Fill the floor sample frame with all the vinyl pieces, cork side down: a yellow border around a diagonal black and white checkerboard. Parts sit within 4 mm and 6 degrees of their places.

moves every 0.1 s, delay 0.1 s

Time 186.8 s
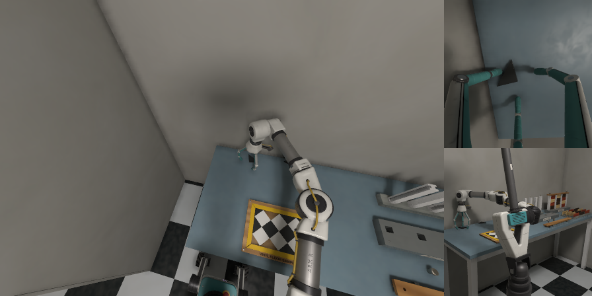C556 R544712366500600500428500431084t500452700i542524700m458524700e578639282

Rt500505500i496498500m504498500
Rt500505500i496498500m504497500
Rt500505500i496497500m504497500
Rt500505500i496497500m504497500
Rt500505500i495497500m505498500
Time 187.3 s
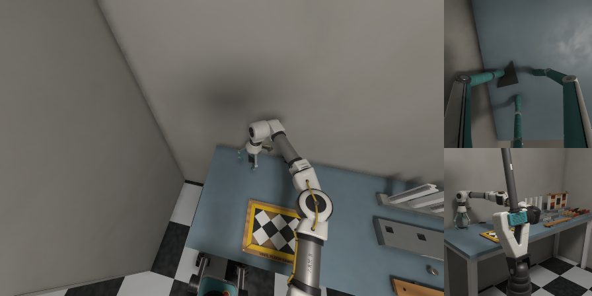C556 R544713366500600500428500431070t500460700i536521700m464520700e578639282

Rt500505500i495498500m505498500
Rt500506500i495498500m505498500
Rt500506500i495497500m505497500
Rt500506500i495497500m505497500
Rt500506500i495497500m505497500
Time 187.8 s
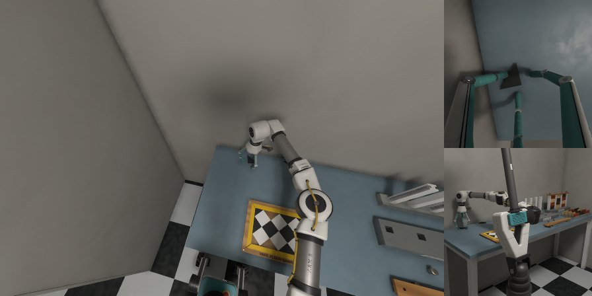C556 R544713366500600500428500431054t500468700i530517700m471517700e578639282

Rt500506500i495497500m505497500
Rt500506500i495497500m505497500
Rt500506500i495497500m505497500
Rt500506500i495497500m505497500
Rt500506500i495497500m505497500
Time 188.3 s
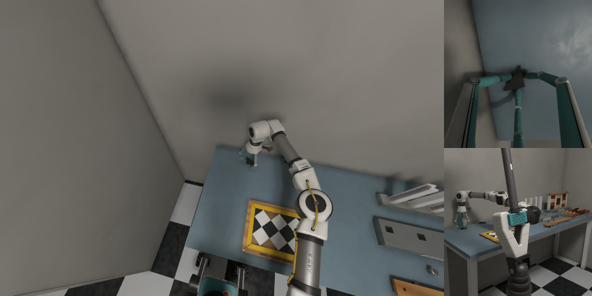C556 R544713366500600500428500431036t500478700i522513700m479512700e578639282

Rt500501500i495497500m501499500
Ri495497499
Rt500505498i497498498m505497498
Rt500507498i498499499m505496498
hold
